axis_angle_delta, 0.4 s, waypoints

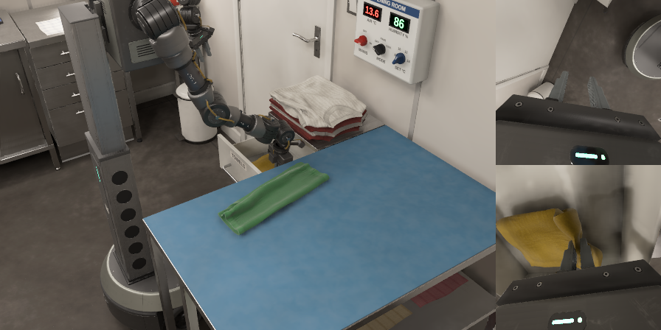R 477 -263 694, -1 14 -99, 4 -99 -14, 9. L 454 340 980, 26 0 -97, -91 -34 -24, 38. Base. Camera -402 -1751 1959, 36 73 -58, 88 -47 -4

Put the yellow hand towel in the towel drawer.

right position: 0.2 -1.1 0.0; rotation: -1.00 0.00 -0.01 2.7; gripper: 3.1
left position: 0.0 0.0 0.0
base: 0.0 0.0 0.0
